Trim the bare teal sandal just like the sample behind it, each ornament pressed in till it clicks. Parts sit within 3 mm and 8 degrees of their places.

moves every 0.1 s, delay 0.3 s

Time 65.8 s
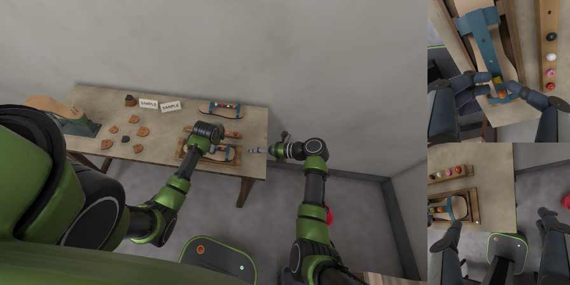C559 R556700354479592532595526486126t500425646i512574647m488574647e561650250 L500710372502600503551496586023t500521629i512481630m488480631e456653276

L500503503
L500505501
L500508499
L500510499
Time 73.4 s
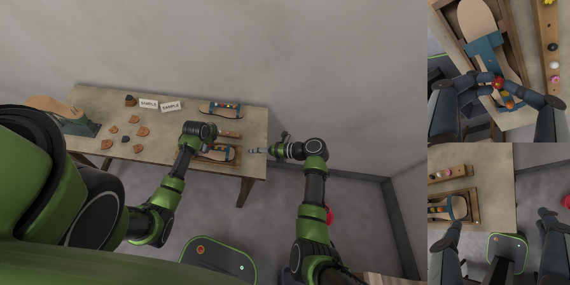C559 R556700354479592532595526486126t500425646i512574647m488574647e561650250 L492711372503600503559496581013t500515629i512485631m488485630e454653274

hold
hold
hold
Lt500499499
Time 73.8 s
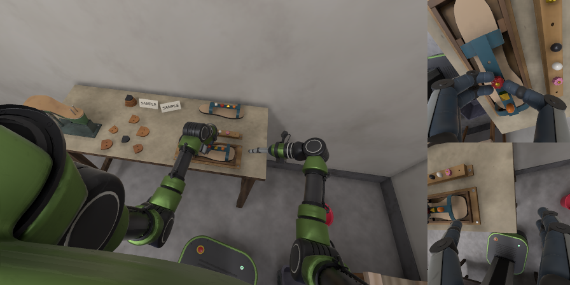C559 R556700354479592532595526486126t500425646i512574647m488574647e561650250 L492713372503600503559496581013t500515629i512485631m488485630e454653274

Lt500499500i500501500m500501500
Lt500501500i500499500m500499500
Lt500502500i500497500m500497500
Lt500504500i500496500m500496500
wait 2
Lm500499500
Lt500501500
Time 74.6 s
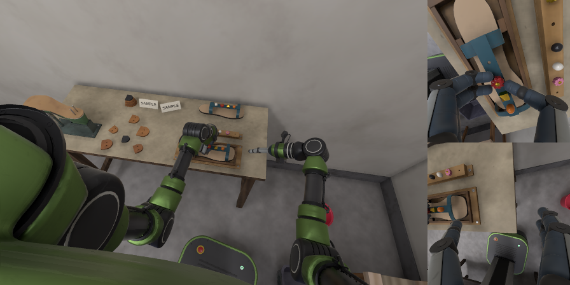C559 R556700354479592532595526486126t500425646i512574647m488574647e561650250 L492714372502600503559496581019t500518629i512482631m488482630e454653274

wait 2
L500495499
L500491500
L500488501
L500488504
L499491510
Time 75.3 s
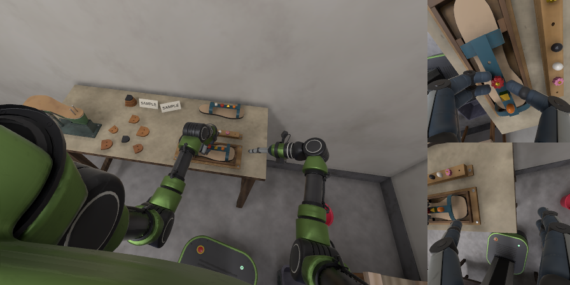C559 R556700354479592532595526486126t500425646i512574647m488574647e561650250 L492713372503600503559496581022t500520629i512481631m488481630e454653274

L499495514
L500499513
L500500509
L500504503
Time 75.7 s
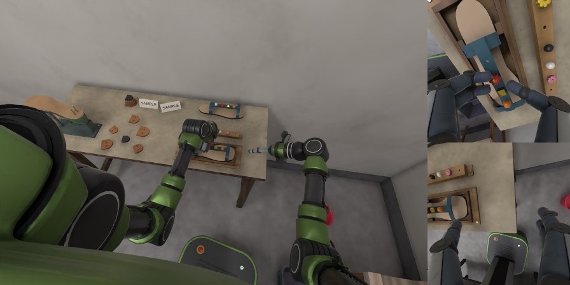C559 R556700354479592532595526486126t500425646i512574647m488574647e561650250 L492710376503600503559496581022t500520629i512481631m488481630e454653276

L500507501
L500510499
L500511499
L500511499m500499501
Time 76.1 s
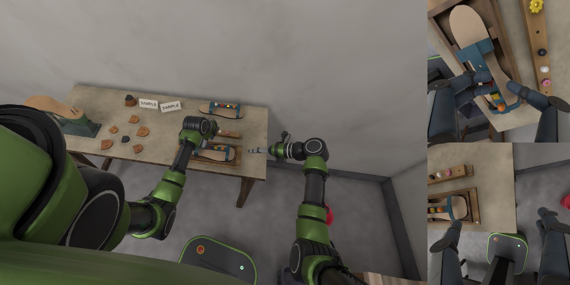C559 R556700354479592532595526486126t500425646i512574647m488574647e561650250 L492711377502600503559496581022t500520629i512481631m488481630e455652279

L500512499m500498503
Lm500498505
Lm500498506
Lm500498507
